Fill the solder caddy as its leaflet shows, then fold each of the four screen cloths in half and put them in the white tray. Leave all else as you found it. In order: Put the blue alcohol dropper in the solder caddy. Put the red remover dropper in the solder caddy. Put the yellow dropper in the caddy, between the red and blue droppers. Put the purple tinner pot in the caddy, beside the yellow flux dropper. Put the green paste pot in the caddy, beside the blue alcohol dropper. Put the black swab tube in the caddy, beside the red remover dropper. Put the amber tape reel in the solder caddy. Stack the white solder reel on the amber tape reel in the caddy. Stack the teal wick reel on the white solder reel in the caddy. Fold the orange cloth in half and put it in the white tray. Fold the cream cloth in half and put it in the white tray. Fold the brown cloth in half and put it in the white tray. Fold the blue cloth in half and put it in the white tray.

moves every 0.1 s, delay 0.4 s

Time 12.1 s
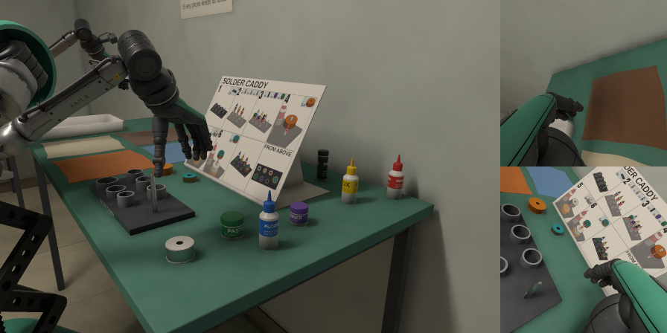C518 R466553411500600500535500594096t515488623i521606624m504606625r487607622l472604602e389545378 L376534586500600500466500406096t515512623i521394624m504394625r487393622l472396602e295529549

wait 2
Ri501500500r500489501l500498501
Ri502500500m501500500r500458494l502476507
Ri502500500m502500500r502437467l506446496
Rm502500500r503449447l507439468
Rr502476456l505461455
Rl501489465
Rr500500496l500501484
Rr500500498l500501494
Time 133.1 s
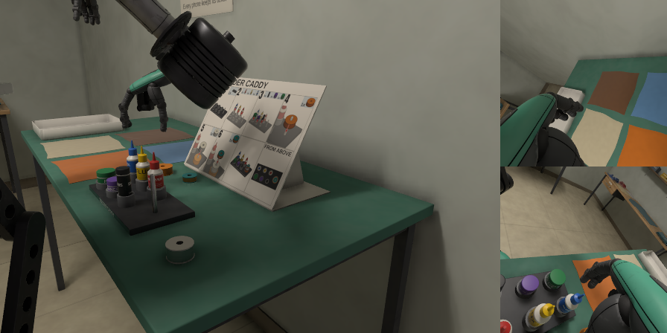C518 R439545463494600501402494521078t515500624i524593625m506593625r490540566l479539560e484507379 L385480520500600500497500400096t515512623i521394624m504394625r487393622l472396602e347483439

R500518533501503498500
R500522531501503498500
R499526527
R498529522501502499500
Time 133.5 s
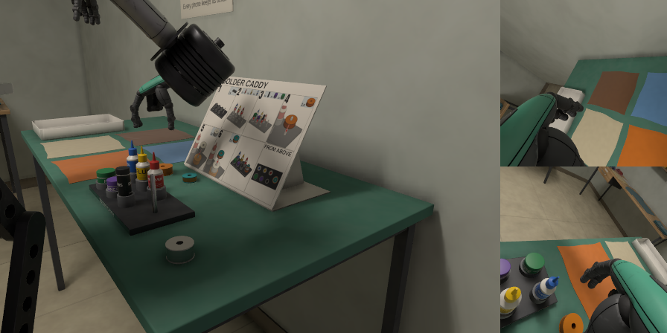C518 R440550480498600500404498528078t515500624i524593625m506593625r490540566l479539560e477509396 L385480520500600500497500400096t515512623i521394624m504394625r487393622l472396602e347483439

R498532513501502499500
R498533506
R498529502
R499522501
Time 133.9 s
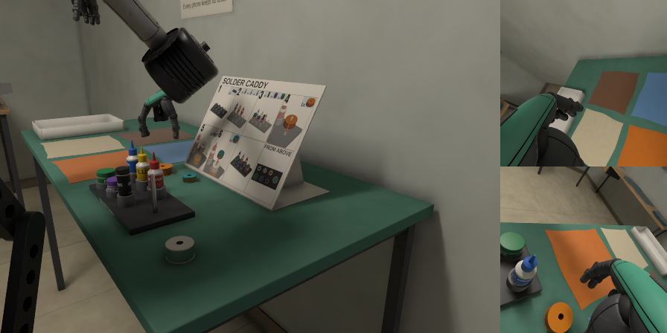C518 R440559491499600500405499530078t515500624i524593625m506593625r490540566l479539560e472509404 L385480520500600500497500400096t515512623i521394624m504394625r487393622l472396602e347483439

R500515500
R499509500
R499504499
R500501500
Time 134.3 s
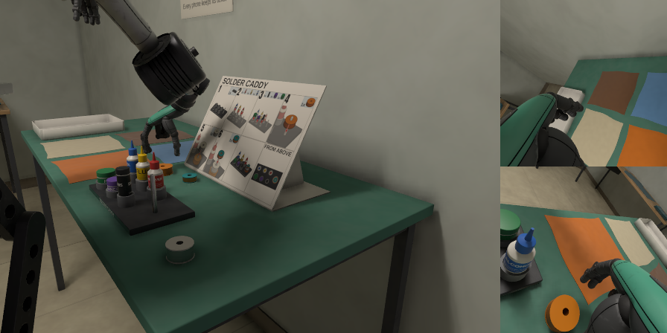C518 R439572494500600500405500532078t515500624i524593625m506593625r490540566l479539560e466510408 L385480520500600500497500400096t515512623i521394624m504394625r487393622l472396602e347483439

hold
hold
R500501499t500503500i500496500m500497500
R500504499t500505500i500495500m500495500
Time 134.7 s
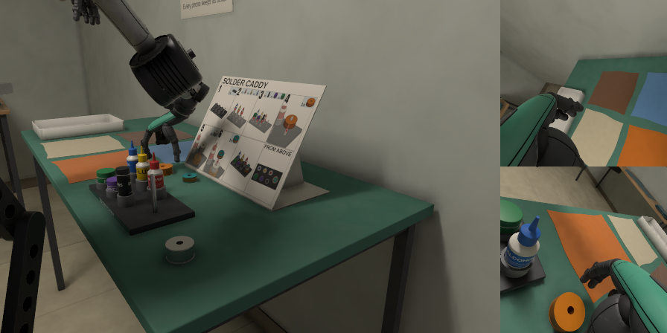C518 R439575494500600500405500532078t515500624i524593625m506593625r490540566l479539560e465511408 L385480520500600500497500400096t515512623i521394624m504394625r487393622l472396602e347483439

R500508500t500502500i500498500m500499500
R500512500t500507500i500496500m500497499r500500499l500500499
R499514500t500501500i500498500m500499500r499500500l500500499
R499513500t500506500i500496500m500496500r500500499
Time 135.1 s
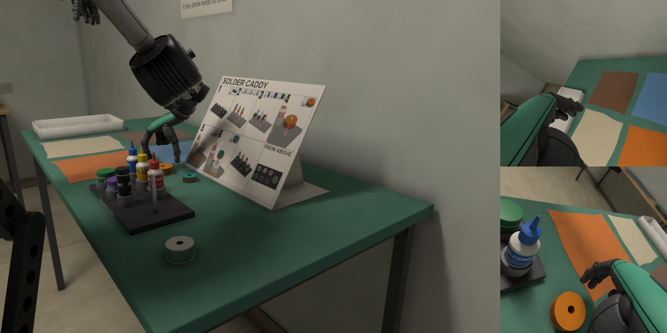C518 R439576494500600501405500532073t515503624i524590625m506591625r490540566l479539560e464511408 L385480520500600500497500400096t515512623i521394624m504394625r487393622l472396602e347483439

R500509501t500499500i500501500m500499500r500500501l500500501
R500506500
Rm500501500
hold
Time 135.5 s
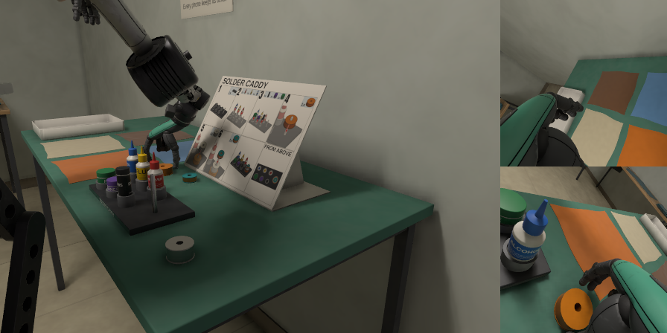C518 R439581494500600500405500532067t515506624i524587625m506589625r490540565l479539559e463511409 L385480520500600500497500400096t515512623i521394624m504394625r487393622l472396602e347483439

Rt500502500i500496500m500497500
Rt500505500i500494500m500495500
Rm500495500
Rt500504500i500494500m500495500
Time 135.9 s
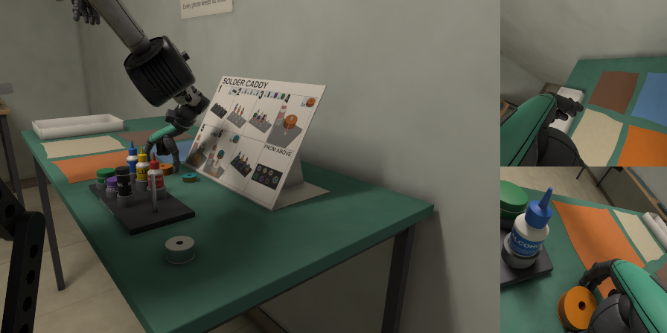C518 R439583494500600500405500532067t515506624i524588625m506588625r490540566l479539560e461512410 L385480520500600500497500400096t515512623i521394624m504394625r487393622l472396602e347483439

Rt500504500i500495500m500495500
Rt500504500i500495500m500495500
Rt500504500i500495500m500495500
Rt500499500i500501500m500495500
Rt501500500i499500500m500499500
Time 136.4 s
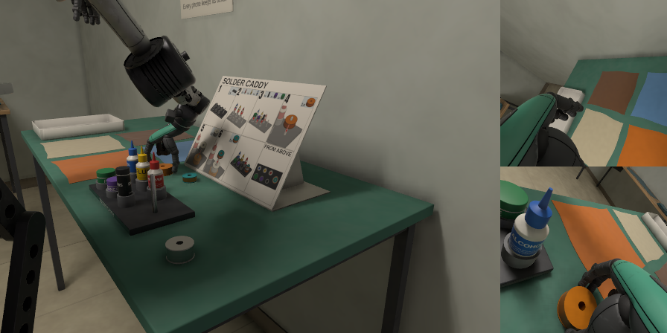C518 R439583494500600500405500532055t515511624i524581625m506582625r490540566l479539560e461512410 L385480520500600500497500400096t515512623i521394624m504394625r487393622l472396602e347483439

R500500500499500500500t501506500i499497500m500499500r500500499l500500499
Rt501513499i499494500m500497499r500500497l500500497
Rt501516498i500493499m500494498l501500497
Ri500493499r500500497
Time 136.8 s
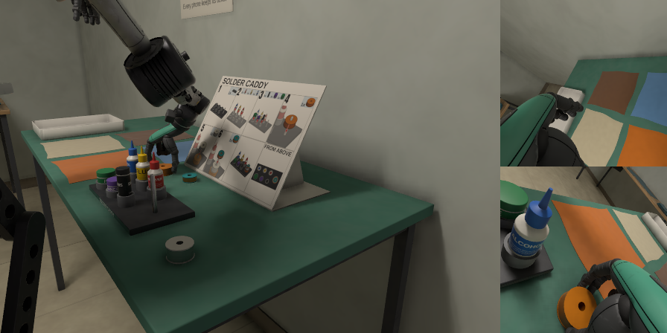C518 R439583494500600500405500532052t515511625i524579625m506577625r490540566l479539560e461512410 L385480520500600500497500400096t515512623i521394624m504394625r487393622l472396602e347483439

Rt500516498i500491499m500492499r500500497l501501497
R500499500i499491499
Rt501515498r500500497
Rr500500497l500500498
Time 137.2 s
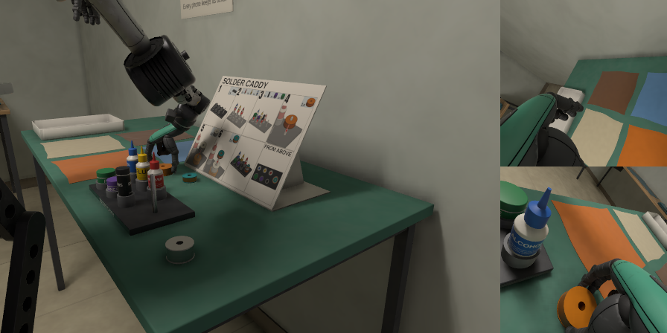C518 R439584494500600500405500532049t515514624i524578625m506577625r490540564l479539557e461511411 L385480520500600500497500400096t515512623i521394624m504394625r487393622l472396602e347483439

hold
R500497500m500493498r500501497l500500498
R500493500
R500487499
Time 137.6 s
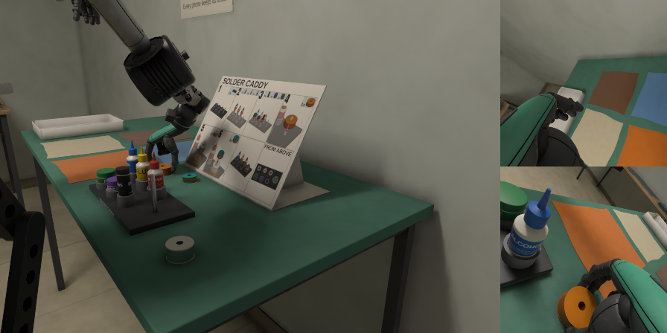C518 R439583494500600500405500532049t514514624i524578625m506577626r490540561l479540555e461511411 L385480520500600500497500400096t515512623i521394624m504394625r487393622l472396602e347483439

R500480499r499501499l500501499
R501473498
R502468497
R505466492500499500500r500502499l500501499
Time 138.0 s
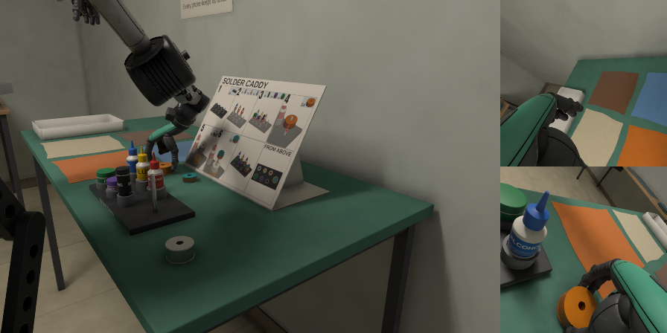C518 R439582494500600500405500532049t515514624i524578625m506577625r490541557l479540552e462511410 L385480520500600500497500400096t515512623i521394624m504394625r487393622l472396602e347483439

R507466487500497500500
R511469480500496500500
R513472476500495500500
R515476473499495500500
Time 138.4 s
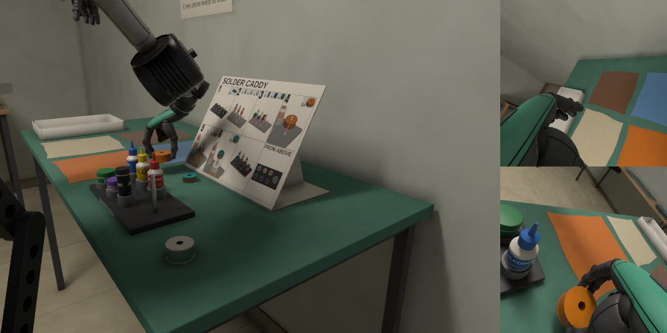C518 R440569493500600500405500532049t515514624i524578625m506577625r490542557l478541552e468510406 L385480520500600500497500400096t515512623i521394624m504394625r487393622l472396602e347483439

R515479472499494501500
R516481470499494501500
R516483469500493500500
R516485467500493500500
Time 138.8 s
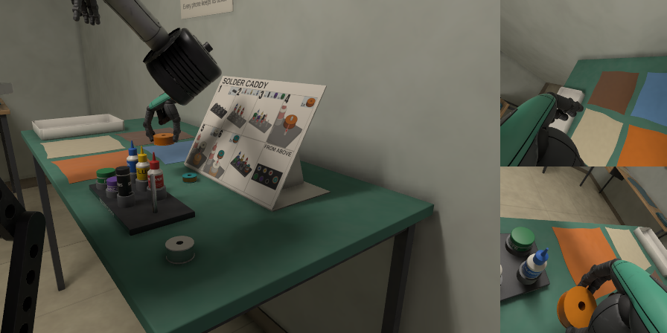C518 R444556484501600501403500526049t515514624i524578625m506577625r490543556l478542551e477508398 L385480520500600500497500400096t515512623i521394624m504394625r487393622l472396602e347483439

R515487465499492500500
R513489464499492500500
R511491464499492500500
R510492463499491501500
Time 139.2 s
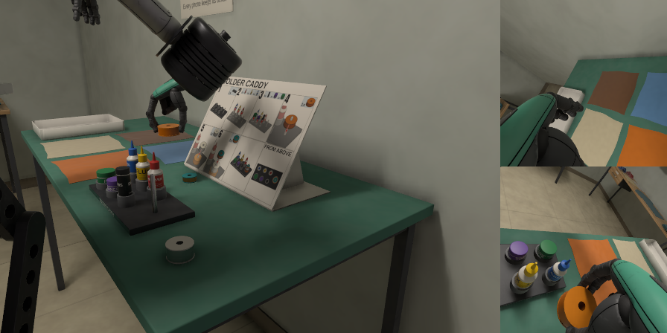C518 R450549473500600501402500518049t515514624i524578625m506577625r490543556l478542551e483506390 L385480520500600500497500400096t515512623i521394624m504394625r487393622l472396602e347483439

R508493462499491501500
R506494462499492500500
R504496461499492500500e502494470
R501499461499492500500
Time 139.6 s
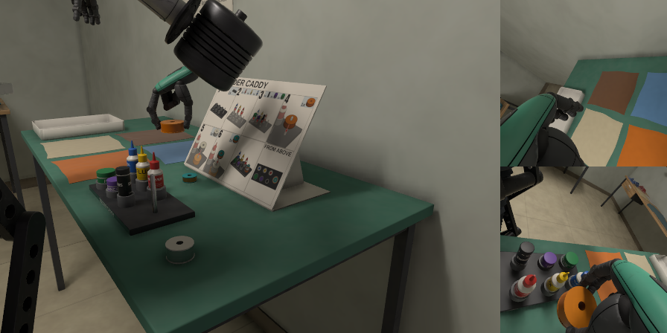C518 R456543456501600501400500505049t515514624i524578625m506577625r490543556l478542551e491499375 L385480520500600500497500400096t515512623i521394624m504394625r487393622l472396602e347483439

R497503462499492500500
R493509464499493500500
R490514466499494500500
R489519472499495500500
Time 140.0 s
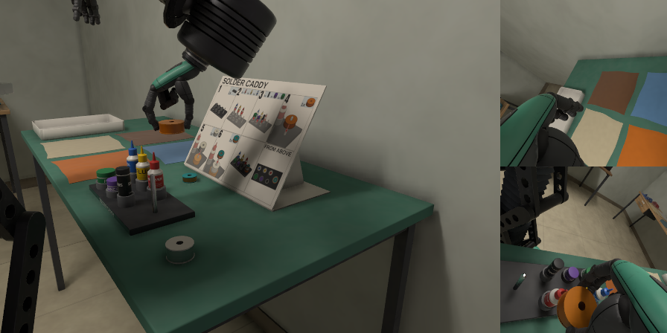C518 R458541440500600501400500492049t515514624i524578625m506577625r490543556l478542551e492496362 L385480520500600500497500400096t515512623i521394624m504394625r487393622l472396602e347483439

R490522479499496500500t503515498
R493523488
R496521495
R499515499 L500500500
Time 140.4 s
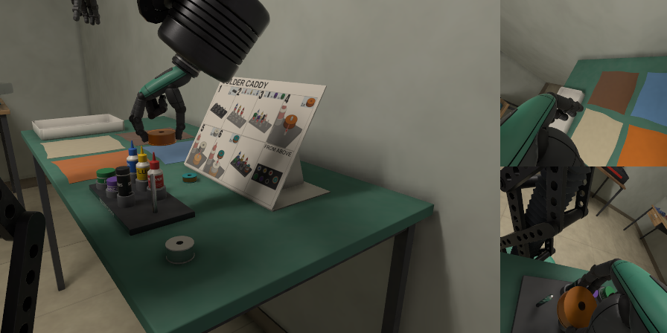C518 R454545425500600501402500482049t515514624i524578625m506577625r490543556l478542551e489497350 L385480520500600500497500400096t515512623i521394624m504394625r487393622l472396602e347483439

R499508500
R499503500t500516498
R500501500
hold
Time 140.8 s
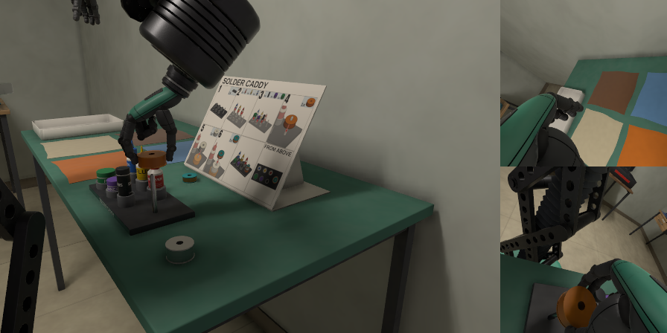C518 R452555420500600500402500480049t516514625i524578625m506576625r490543556l478542551e487498348 L385480520500600500497500400096t515512623i521394624m504394625r487393622l472396602e347483439

hold
hold
R499500500501500501500
R499502501
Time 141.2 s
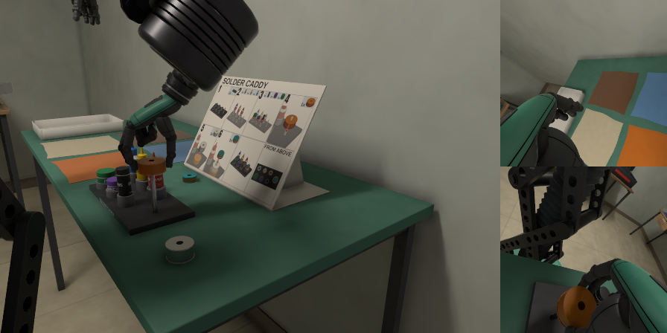C518 R452556420500600500402500480049t516514624i524578625m506576625r490543556l478542551e487498348 L385480520500600500497500400096t515512623i521394624m504394625r487393622l472396602e347483439

R499502501
R499502501
hold
R499500500501500500500
hold
